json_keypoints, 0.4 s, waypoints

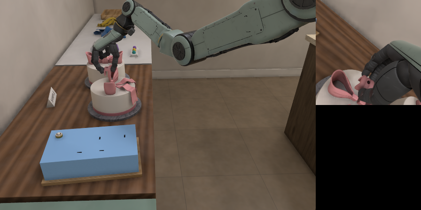R 809 -116 1069, -1 0 -100, 75 66 0, 25, tips 20 34 149, 31 78 150, 8 78 150, -13 51 67. Base. Camera 14 631 1523, 50 -70 -51, -82 -58 -1
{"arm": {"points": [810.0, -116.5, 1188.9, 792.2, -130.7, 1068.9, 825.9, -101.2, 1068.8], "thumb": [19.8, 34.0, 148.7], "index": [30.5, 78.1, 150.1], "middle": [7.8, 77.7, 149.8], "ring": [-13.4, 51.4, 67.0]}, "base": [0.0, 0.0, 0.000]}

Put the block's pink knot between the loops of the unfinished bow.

{"arm": {"points": [818.0, -139.4, 1150.9, 806.1, -148.1, 1030.8, 829.9, -129.9, 1030.9], "thumb": [20.6, 44.7, 145.8], "index": [30.3, 73.8, 148.6], "middle": [7.5, 72.1, 147.9], "ring": [-13.3, 50.6, 67.6]}, "base": [0.4, 0.0, 0.000]}
